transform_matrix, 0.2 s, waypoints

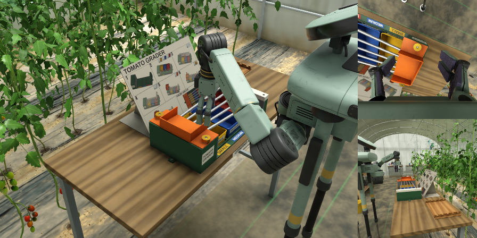R 455 191 240, 0 0 -100, -36 93 0, 100. Base. Camera -114 1033 957, 51 -62 -59, -77 -64 0
matrix: -0.932 -0.363 0.005 0.455 -0.363 0.932 0.002 0.191 -0.005 0.000 -1.000 0.240; gripper: 0.100
base: 0.000 0.000 0.000

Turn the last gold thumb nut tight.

done
